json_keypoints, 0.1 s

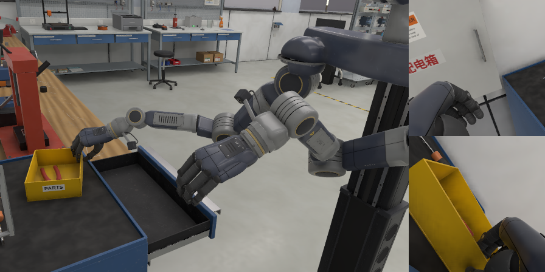R 557 -668 155, 31 -38 -87, 94 -4 35, 7, tips 16 35 125, 21 57 126, 4 58 125, -13 56 122, -28 60 109. L 512 -72 368, 24 -35 -91, -97 -6 -23, 26, tips 15 -27 124, 21 -68 125, 4 -67 125, -12 -68 122, -27 -70 109. Camera 837 382 729, -55 -73 -41, -82 57 8
{"right": {"points": [520.0, -622.1, 259.2, 544.6, -667.3, 150.0, 569.7, -668.4, 159.4], "thumb": [15.5, 35.4, 124.6], "index": [21.2, 56.8, 126.0], "middle": [4.3, 57.5, 125.3], "ring": [-12.5, 56.3, 122.0], "little": [-28.0, 60.3, 109.2]}, "left": {"points": [483.9, -30.2, 476.5, 490.1, -73.3, 362.4, 534.7, -70.8, 373.1], "thumb": [15.0, -26.5, 124.5], "index": [21.0, -67.5, 124.9], "middle": [4.1, -67.4, 125.4], "ring": [-12.4, -68.2, 121.6], "little": [-27.3, -69.9, 109.2]}}

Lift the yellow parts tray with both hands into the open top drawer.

{"right": {"points": [520.5, -622.8, 257.8, 548.3, -668.0, 149.7, 567.0, -668.9, 156.7], "thumb": [14.5, 40.4, 124.6], "index": [21.2, 54.8, 126.0], "middle": [4.4, 52.5, 125.3], "ring": [-12.5, 51.3, 122.0], "little": [-28.0, 55.3, 109.2]}, "left": {"points": [484.2, -30.3, 476.5, 490.3, -73.4, 362.4, 534.8, -70.8, 372.9], "thumb": [15.1, -26.6, 124.5], "index": [21.0, -67.4, 124.7], "middle": [4.1, -66.7, 124.9], "ring": [-12.5, -68.3, 121.7], "little": [-27.2, -69.8, 109.2]}}
